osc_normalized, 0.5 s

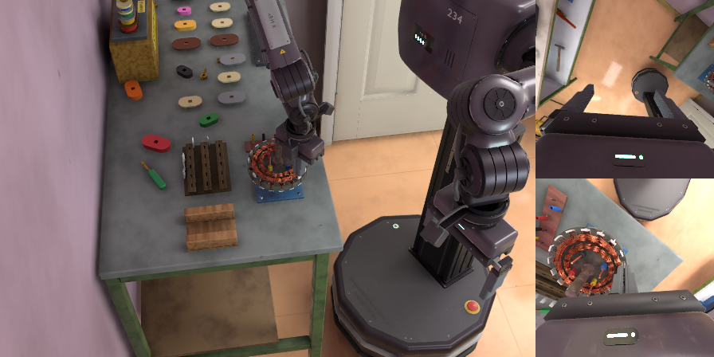R 378 -122 112, 0 0 -100, -26 97 0, 1. L 459 408 468, 0 0 -100, 0 -100 0, 110. Base. Camera 952 705 1269, -33 -56 -76, -85 53 -3

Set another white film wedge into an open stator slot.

[-0.007, 0.008, -0.056, 0.000, 0.000, 0.000, 0.81, 0.000, 0.000, 0.000, 0.000, 0.000, 0.000, -1.00, 0.000, 0.000, 0.000]
